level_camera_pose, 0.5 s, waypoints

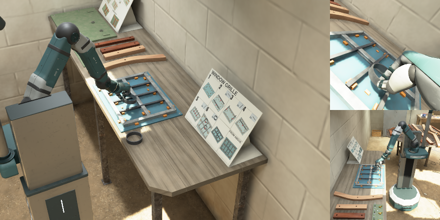R -218 1362 1921, -2 97 23, 80 -12 58, 0, tips 15 39 124, 16 53 126, 6 44 70. Base. Camera 1431, 0 60 80, 100 0 0
R445840730498597523580488558000t500500500i500500500m500500500 B500500500

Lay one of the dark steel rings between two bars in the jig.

R446844730498597523581488558000t502512496i503485494 B501500500
